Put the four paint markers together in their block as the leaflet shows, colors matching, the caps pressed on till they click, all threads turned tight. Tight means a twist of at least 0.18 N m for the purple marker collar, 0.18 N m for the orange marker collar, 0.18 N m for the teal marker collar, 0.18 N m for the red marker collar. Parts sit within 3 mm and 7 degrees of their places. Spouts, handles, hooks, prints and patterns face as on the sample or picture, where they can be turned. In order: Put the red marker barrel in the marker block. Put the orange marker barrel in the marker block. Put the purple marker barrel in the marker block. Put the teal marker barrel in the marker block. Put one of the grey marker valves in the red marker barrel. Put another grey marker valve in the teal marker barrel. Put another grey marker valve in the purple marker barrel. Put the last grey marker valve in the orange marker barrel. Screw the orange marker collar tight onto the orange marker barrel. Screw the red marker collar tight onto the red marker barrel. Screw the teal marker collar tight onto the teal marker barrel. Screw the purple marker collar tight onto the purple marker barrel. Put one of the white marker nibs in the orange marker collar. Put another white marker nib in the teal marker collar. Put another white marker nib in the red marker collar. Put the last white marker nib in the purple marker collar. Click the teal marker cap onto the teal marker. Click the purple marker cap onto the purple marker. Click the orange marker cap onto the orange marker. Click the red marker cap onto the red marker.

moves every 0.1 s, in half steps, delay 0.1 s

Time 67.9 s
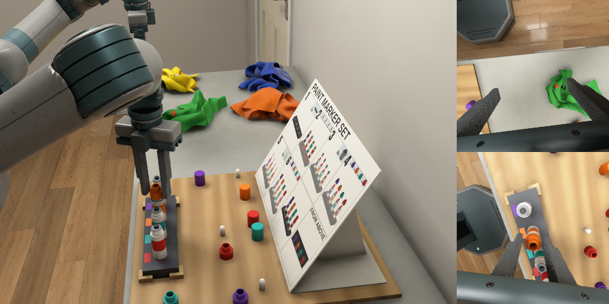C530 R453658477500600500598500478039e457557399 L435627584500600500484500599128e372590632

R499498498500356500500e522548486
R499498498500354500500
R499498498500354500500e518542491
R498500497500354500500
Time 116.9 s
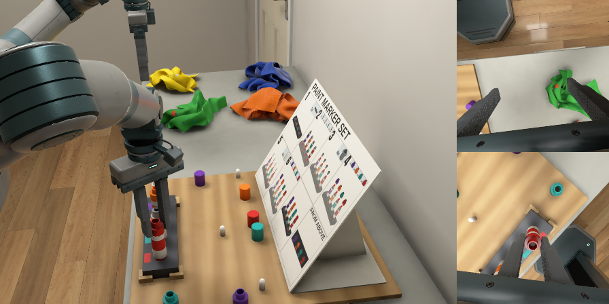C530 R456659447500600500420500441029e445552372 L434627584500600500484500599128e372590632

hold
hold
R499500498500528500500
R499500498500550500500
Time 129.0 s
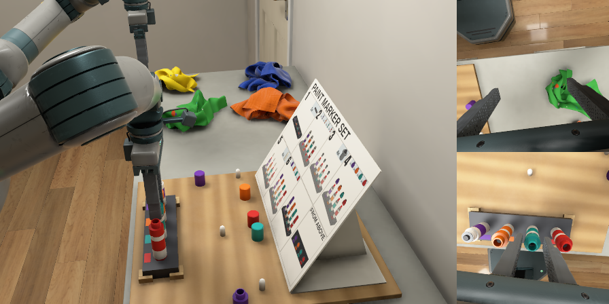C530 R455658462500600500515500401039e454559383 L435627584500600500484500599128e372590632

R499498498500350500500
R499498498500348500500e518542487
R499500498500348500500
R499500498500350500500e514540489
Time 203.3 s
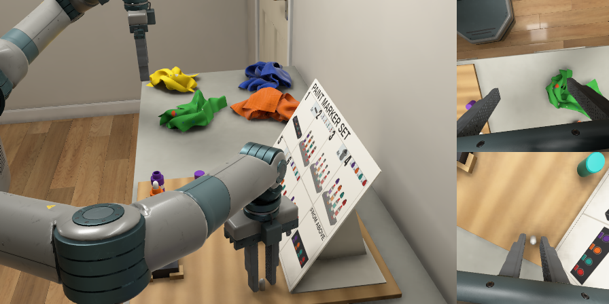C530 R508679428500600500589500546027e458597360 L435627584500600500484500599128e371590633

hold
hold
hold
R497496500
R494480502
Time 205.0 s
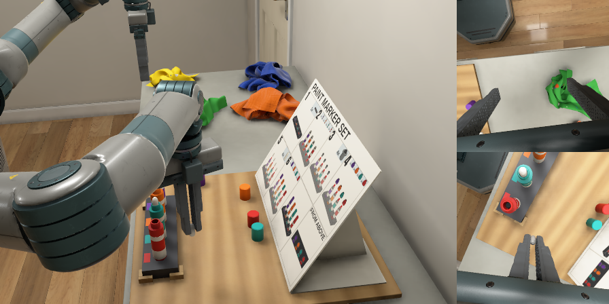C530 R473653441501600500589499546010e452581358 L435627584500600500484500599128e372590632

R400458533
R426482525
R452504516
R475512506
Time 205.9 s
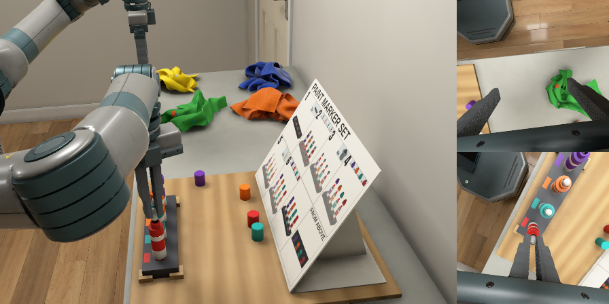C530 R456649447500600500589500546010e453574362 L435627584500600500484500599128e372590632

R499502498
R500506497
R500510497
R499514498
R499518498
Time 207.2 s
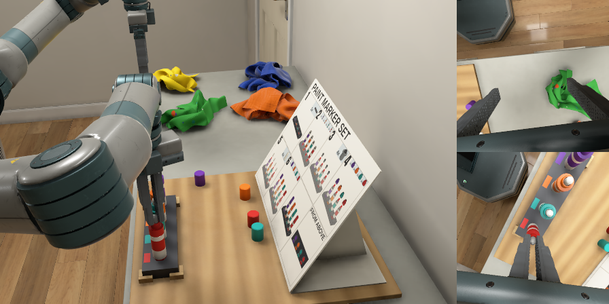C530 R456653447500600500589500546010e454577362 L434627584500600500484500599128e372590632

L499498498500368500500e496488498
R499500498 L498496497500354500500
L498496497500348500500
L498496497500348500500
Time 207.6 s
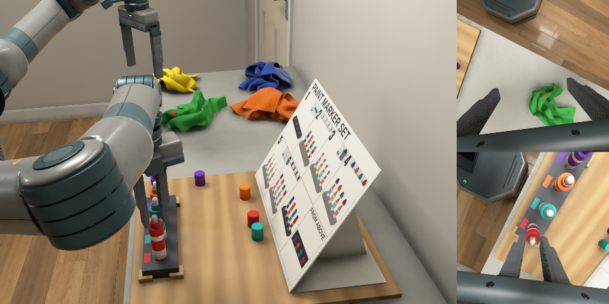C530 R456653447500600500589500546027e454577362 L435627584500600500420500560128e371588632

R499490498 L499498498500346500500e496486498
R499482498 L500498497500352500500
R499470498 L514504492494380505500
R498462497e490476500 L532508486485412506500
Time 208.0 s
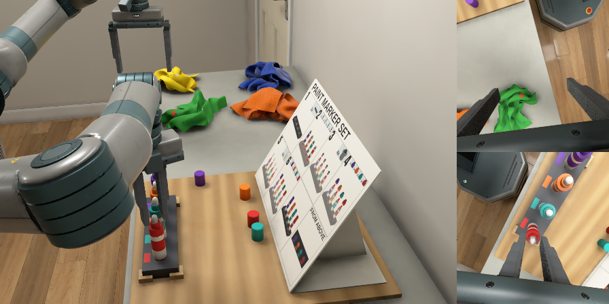C530 R457652447500600500589500546027e453577362 L435627584500600500400500493128e370587632

R499462498 L557518480477438509500
R499468498 L579524476474450509500
R499480498 L596528472472456509500
R499488498 L606532469473458507500e568502477
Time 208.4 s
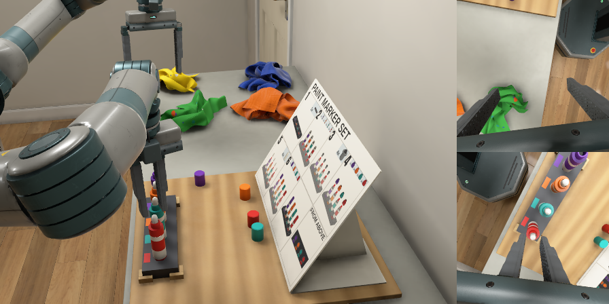C530 R456646447500600500589500546027e452573362 L446631581496599485411490456128e377587630

L611532468473458507500
L613532469473458507500
L615532467473458507500
L618534468473458507500
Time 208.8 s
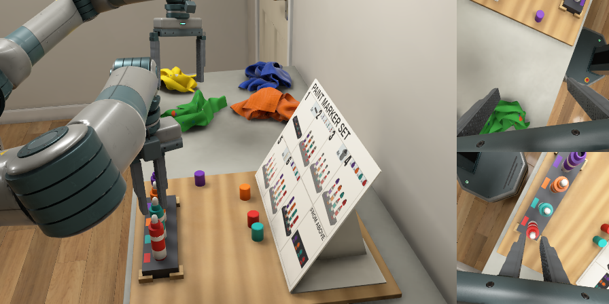C530 R457646447500600500589500546027e451572362 L461635577496596472422479441128e385588628

L618534468472458506500
L619532469472458506500
L619532469472458506500e574524463
L619532469473458507500
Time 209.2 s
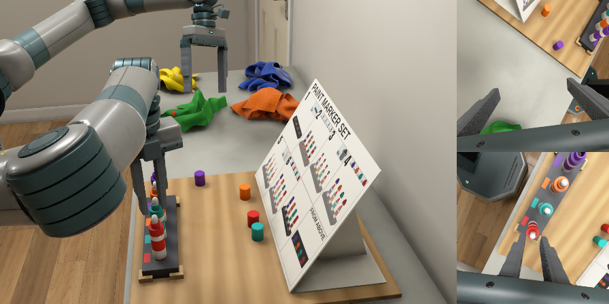C530 R457646447500600500589500546027e451572362 L482642572500590455441464428128e399592621

L619532469473456507500
L619530469473456507500
L619530469473456507500
L620530471473458507500
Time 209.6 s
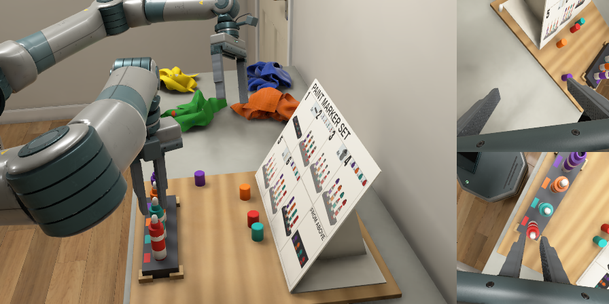C530 R457646447500600500589500546027e452572362 L501647567507582444461450423128e411597615

L620530471473458507500
L620530471472458506500
L613528474472456506500
L601524478474456505500
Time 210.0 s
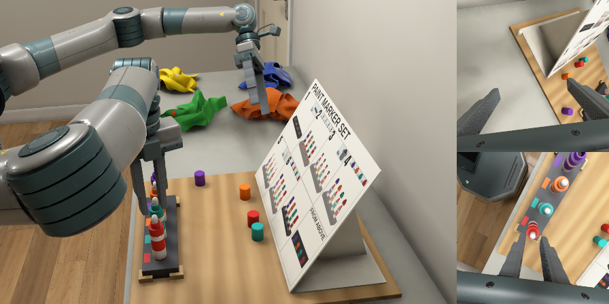C530 R457646447500600500589500546027e452572362 L517651564516575436478439424128e420602608

L581516482475456506500
L561510485475458506500
L537502490481470504500
L519500496
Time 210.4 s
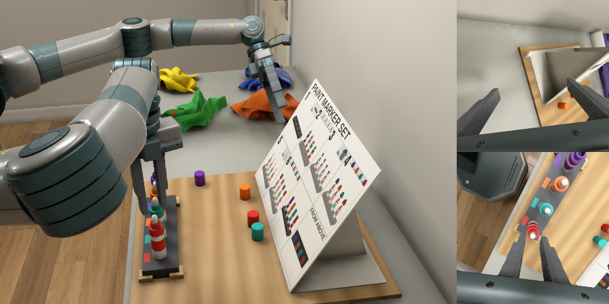C530 R457646447500600500589500546027e452572362 L531655561529566430499427431128e425609602

hold
hold
hold
hold
hold
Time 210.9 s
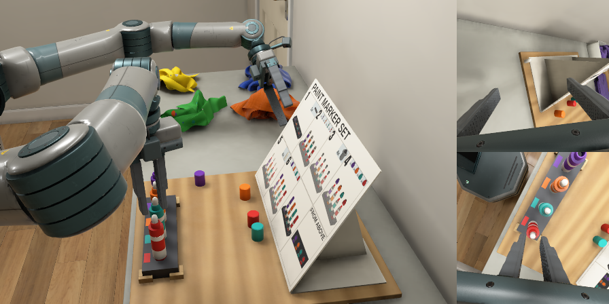C530 R457646447500600500589500546027e452572362 L532655561531564430501426433128e425610602

hold
R497498500
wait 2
L501504492508510491460
L508510484517520483460
L518518474525528474460
L525524467529532471500
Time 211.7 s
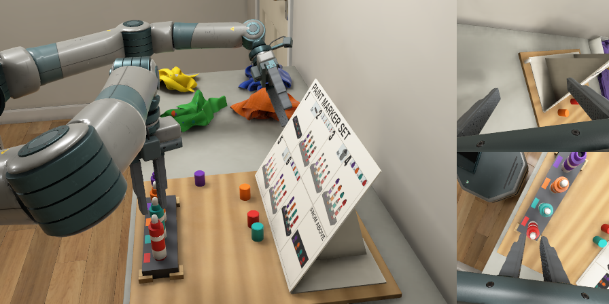C530 R456646447500600500589500546027e452572362 L533656559531566432491431428128e427610600

L530528460530532470500
L532530459530534470500
L532532456530534470460
L534534455529534471460
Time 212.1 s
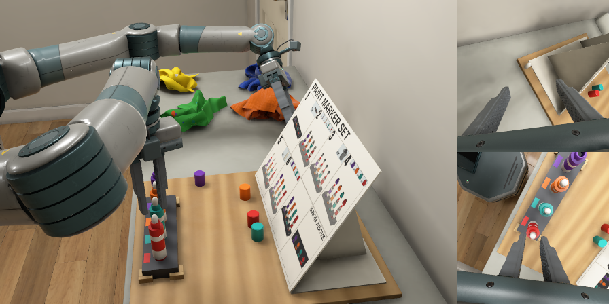C530 R456646447500600500589500546027e452572362 L539661553530572437467446422071e433610593

L537534456527532470460
L537534456527532470480
L537532456529532469500
L537530456530534470500
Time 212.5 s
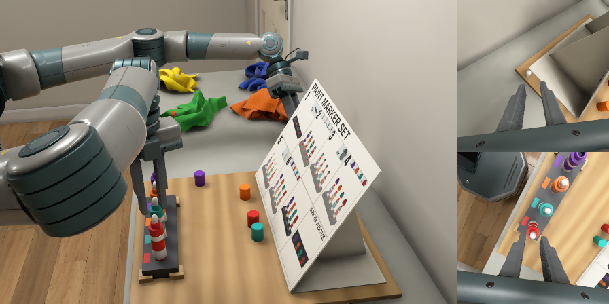C530 R456646447500600500589500546027e452572362 L545667546531576443446465424027e438612585

L535528460530534470500
L530526463530534470500
L523520471529532469500
L517514480527530470500
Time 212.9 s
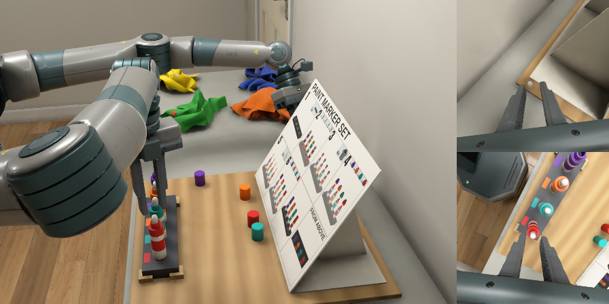C530 R457646446500600500589500546027e452572362 L550671541533580449430484430027e442613578

R497498502 L509508488519522479500
L504502495512514489500
hold
L497498500502502499500
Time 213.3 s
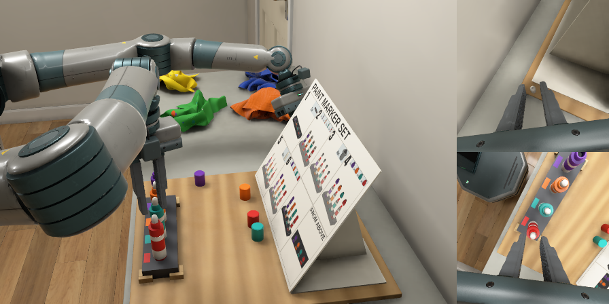C530 R456646447500600500589500546027e452572362 L552673539536581454421499438027e442613577

hold
hold
L501506494
L504516489
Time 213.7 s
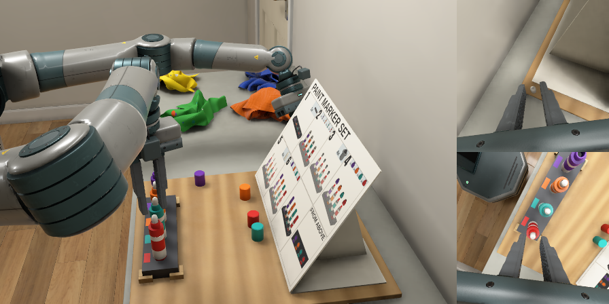C530 R456646447500600500589500546027e452572362 L552673539536581454421500438027e442613577

L508524484
L509524486
L506518488
L502510493
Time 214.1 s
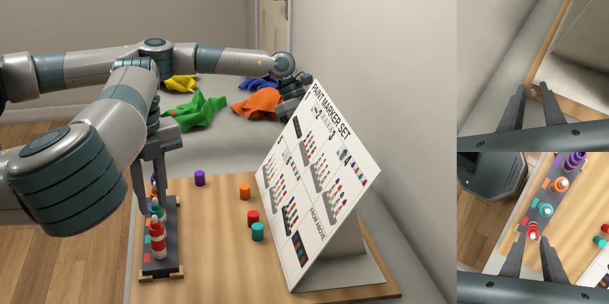C530 R456646447500600500589500546027e452572362 L554676537536581453421499438027e444615574

hold
hold
hold
L497498500500500500473
hold
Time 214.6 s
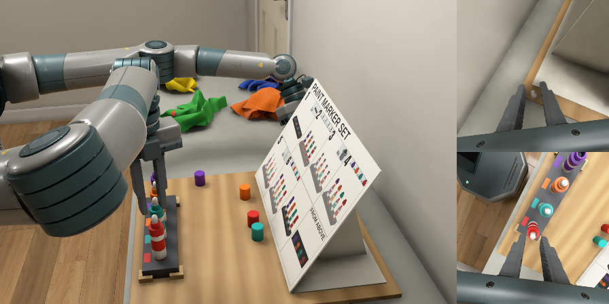C530 R456646447500600500589500546027e452572362 L554677537536581453421499438027e444616572

hold
hold
L494494502
L492484503
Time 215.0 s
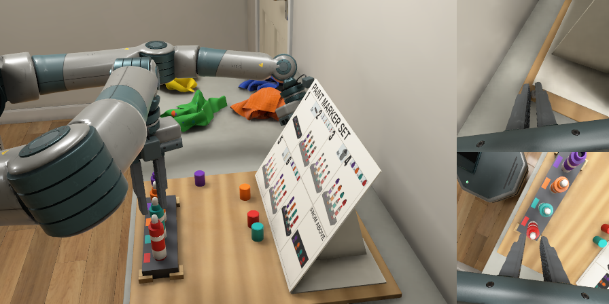C530 R456646447500600500589500546027e452572362 L554677537536581453421499438010e445616571

L492480506
hold
hold
hold
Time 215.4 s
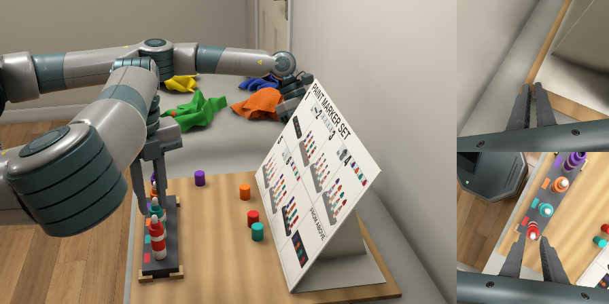C530 R456646447500600500589500546027e452572362 L554675537536581453421499438010e444615573

hold
hold
hold
L496496501
L494496502
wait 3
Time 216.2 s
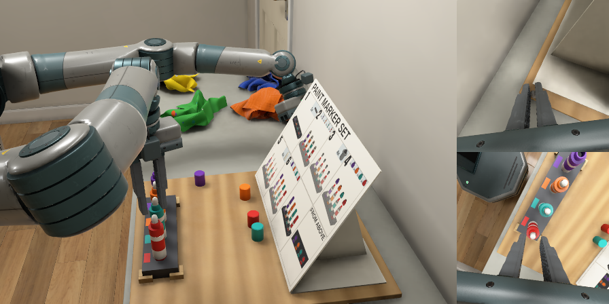C530 R456646447500600500589500546027e452572362 L554675538536581453421499438010e444615573

L485486513e492488516
Re502504503 L471474529
L453452544502502499500
L437434546499506498500
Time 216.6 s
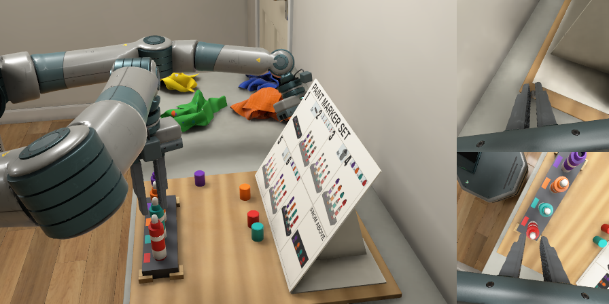C530 R457646447500600500589500546027e451573362 L552674539536581454421500438010e443613576

L413424534500512500500
L394420518498516501500
L380422499498518501500
L374426484498520501500
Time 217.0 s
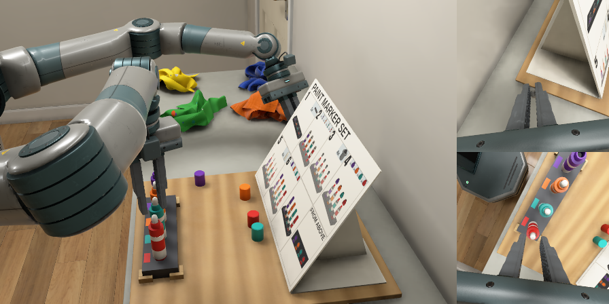C530 R456646447500600500589500546027e452572362 L539662545534581452418500442010e430602596

L371434470500520500500
L372440458501520502500
L372448448501520502500
L373452439500520503500
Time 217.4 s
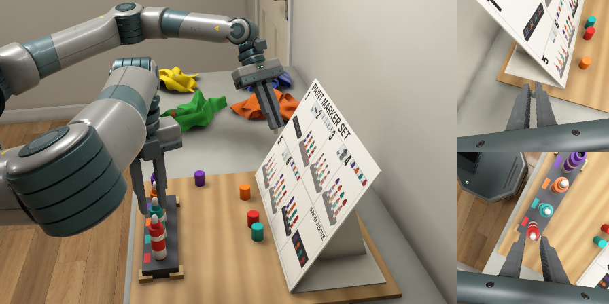C530 R456646447500600500589500546027e452572362 L520652541530581449413501451010e419596607

L373458432498518501500
L374462426498518501500
L378468421498520501500
L380472417500520503500
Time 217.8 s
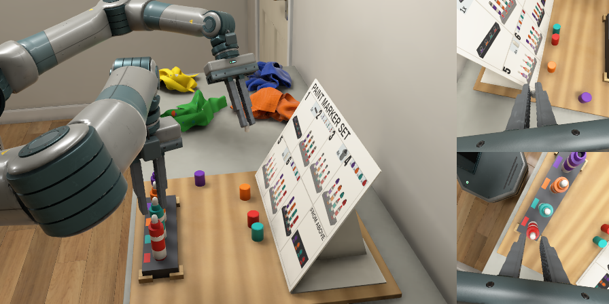C530 R456646447500600500589500546027e452572362 L503646532525581447409501458010e413594612

L382476413500520503500
L382480411500520500500e491478502
L385486408500520500500
L386490405500518500500
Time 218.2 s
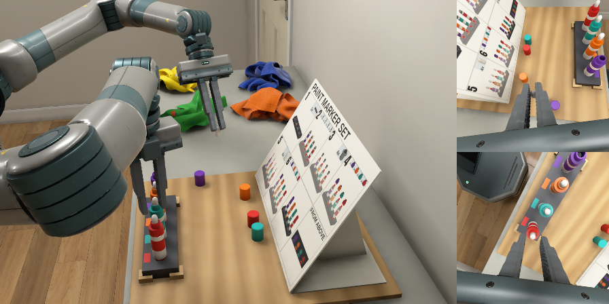C530 R456646447500600500589500546027e452572362 L485642519519581445405500467010e409591615

L387494404498518501500
L389500403498518501500
L395506408498520501500e524482475
L404510414498518501500e529482469
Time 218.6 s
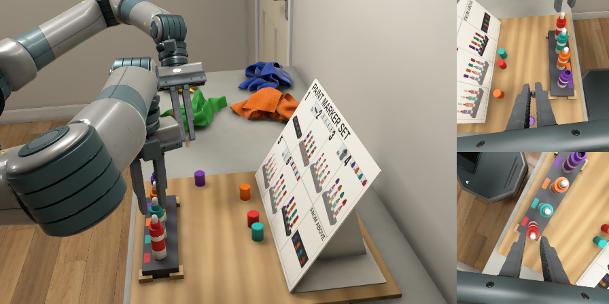C530 R456646447500600500589500546027e452572362 L467641505514581443403501476010e410587613

L421516426500516500500
L437518442500514500500
L459520461
L473520477
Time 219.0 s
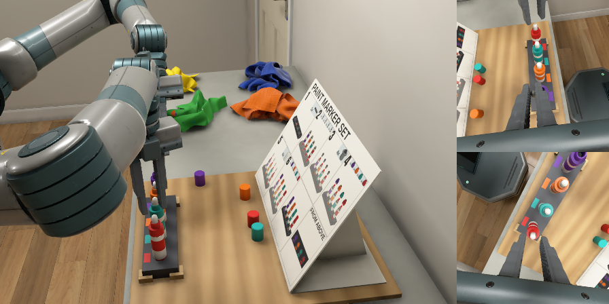C530 R456646447500600500589500546027e452572362 L453644492509581442401501486010e415585608

L485514489
L491508494
hold
hold
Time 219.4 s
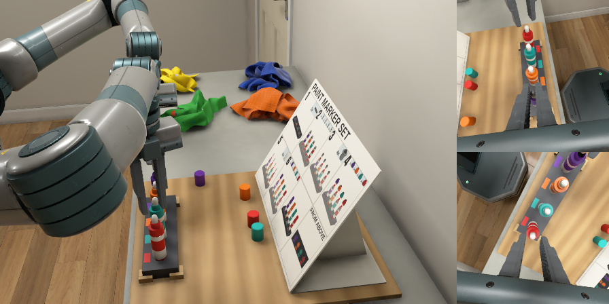C530 R456646447500600500589500546027e452572362 L451646490508581441401500487010e415585608

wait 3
L500500500
hold
L502500499
hold
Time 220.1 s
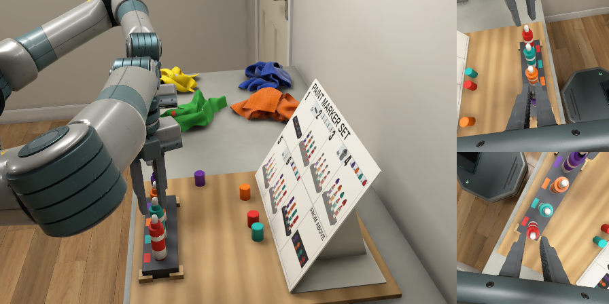C530 R456646447500600500589500546027e452572362 L451647489508581441401500488010e416586608

hold
hold
L498502501
L498506501
L498512501
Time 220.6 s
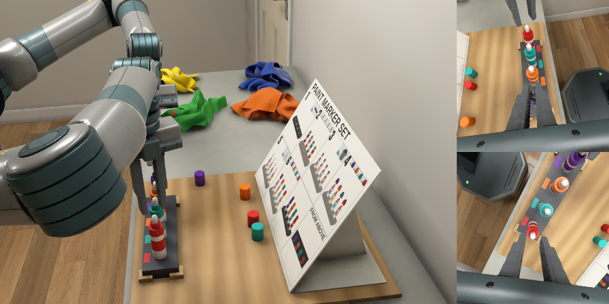C530 R456646447500600500589500546027e452572362 L452647489508581441401500488010e416586608

L497514500
L497518500
L499518498
L499518498
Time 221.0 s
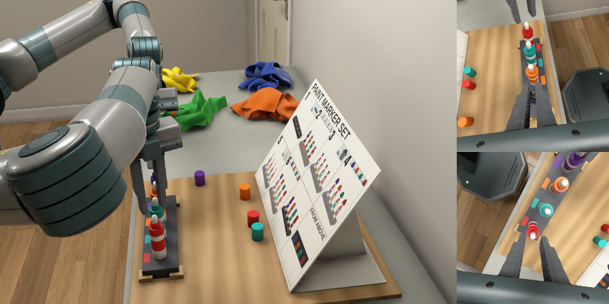C530 R456646447500600500589500546027e452572362 L452649489508581441401500488010e416587608

L499518498
hold
hold
hold
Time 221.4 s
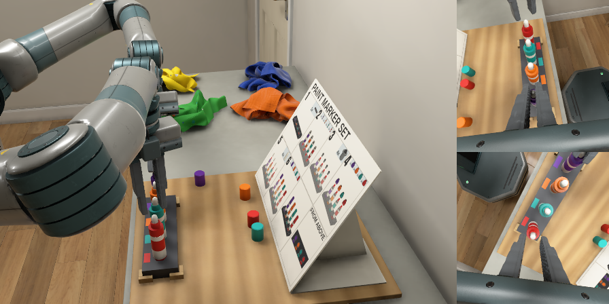C530 R456646447500600500589500546027e452572362 L452651489508580441401500487010e416588608

L497502500
L498498501
L498492501
L498488501
hold
L497490500500500500500
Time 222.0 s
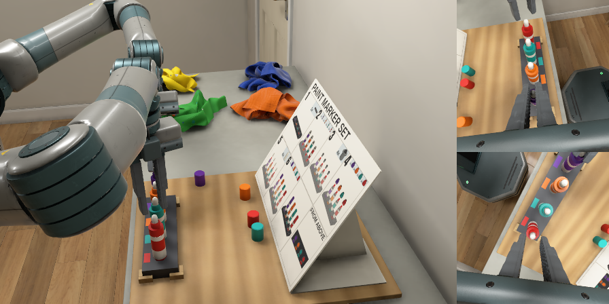C530 R457646447500600500589500546027e452572362 L452651490508581441401500487010e416588608

hold
hold
hold
L497504500
L497510500500500500517
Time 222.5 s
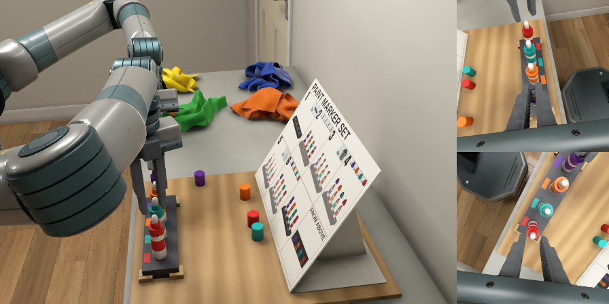C530 R456646447500600500589500546027e452572362 L452650490507581441401500488010e416588608

hold
hold
hold
R500498500500498500500
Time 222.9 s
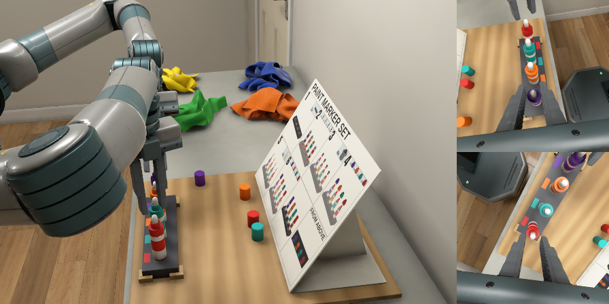C530 R456646447500600500589500546027e452572362 L452651490507581441401500488027e416588608

R514494505500492500500 L497488502
R531494512500484500500 L497476510
R559504523500480500500 L493472528507506500500
R585522534500476500515 L490476550514510499500e478478514
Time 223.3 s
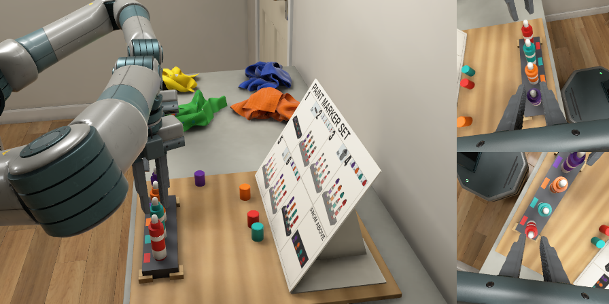C530 R459645448500600500587500550027e453573364 L451649490507581441401500488027e415588609

R605540542499476498500 L484478576520514497500e463476524
R616552546499476498500 L479476600522516496500e447480536
R622558547500476497500 L473474619523518498500e434486546
R623562549500476497500 L473470632523518498500e427490549
